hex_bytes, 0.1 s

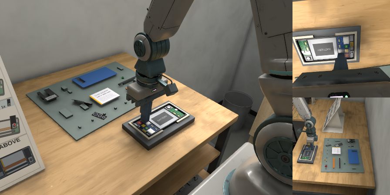R 27 444 551, 0 100 0, -74 0 -67, 0. Camera 479, 4 56 83, 100 -7 0

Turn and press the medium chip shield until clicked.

7FF80078F800800800FFF
